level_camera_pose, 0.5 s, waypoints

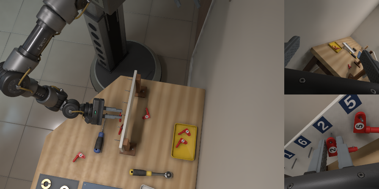R -99 1170 332, 97 23 -5, -15 47 -87, 18. L 232 1099 865, 31 -1 -95, -87 -40 -27, 110. Camera 1325, 0 94 34, 100 0 0
R475792333597523495485547413018 L558775466531499405413460473110

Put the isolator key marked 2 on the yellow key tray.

R467780333594534489475542413000 L558775466531499405413460472110
